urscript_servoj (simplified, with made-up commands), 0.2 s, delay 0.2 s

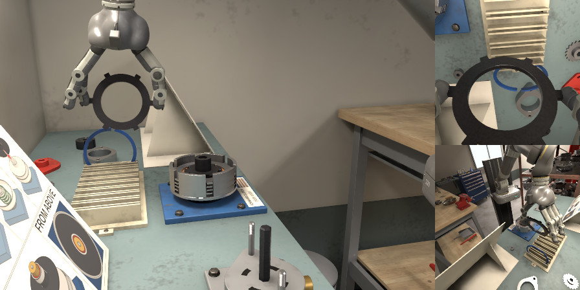R joints -12 40 -33 64 -10 86 -56, 748 -111 200, 13 -14 -98, 96 26 9, 126, tips 0 -78 176, 30 95 176, 0 71 179, -30 99 175. Torso joints 690. Base. Camera 424 640 332, 16 -95 -29, -99 -16 -2
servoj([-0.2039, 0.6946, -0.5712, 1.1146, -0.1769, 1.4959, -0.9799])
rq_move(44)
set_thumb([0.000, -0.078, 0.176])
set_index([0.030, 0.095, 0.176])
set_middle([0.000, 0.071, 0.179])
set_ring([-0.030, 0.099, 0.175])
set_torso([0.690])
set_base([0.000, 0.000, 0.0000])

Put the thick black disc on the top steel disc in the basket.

servoj([-0.1111, 0.5773, -0.5300, 1.2876, 0.0001, 1.5812, -1.0812])
rq_move(69)
set_thumb([0.000, -0.067, 0.178])
set_index([0.030, 0.094, 0.177])
set_middle([0.000, 0.056, 0.180])
set_ring([-0.030, 0.098, 0.175])
set_base([0.000, 0.000, 0.0006])
